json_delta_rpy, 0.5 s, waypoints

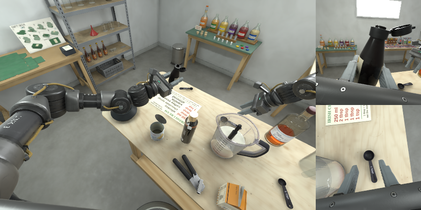R 616 -392 140, 25 43 -87, 88 -48 2, 46. L 658 -37 300, 66 -75 2, -74 -65 -20, 40. Base. Head 5 49. Camera 128 6 692, 66 6 -75, 9 -100 0

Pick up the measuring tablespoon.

{"right": {"position": {"x": 0.7, "y": -6.2, "z": -27.7}, "rotation": {"roll": -0.8, "pitch": 2.3, "yaw": 2.2}}, "left": {"position": {"x": 0.3, "y": 0.4, "z": 0.5}, "grip": 0.30}}
